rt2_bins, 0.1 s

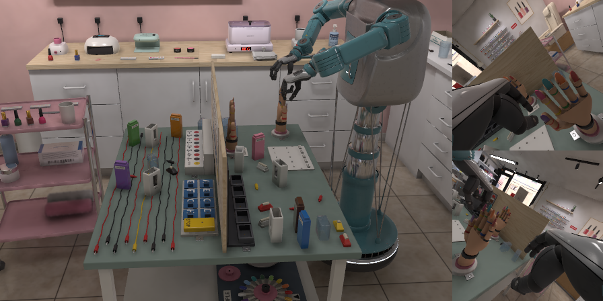R 385 -196 207, 28 36 -89, 84 36 41, 58, tips 15 10 124, 21 83 125, 4 83 125. L 394 67 211, 16 -3 -99, -98 -10 -16, 4, tips 16 -33 123, 16 -59 125, 7 -44 65. Base. Camera 765 1960 921, -5 -89 -45, -100 5 0

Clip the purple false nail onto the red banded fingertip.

0 128 128 128 128 128 128 100 128 128 128 128 128 128 128 128 128 126 143 134 129 133 126 180 128 132 128 128 124 128 128 128 130 128 128 128
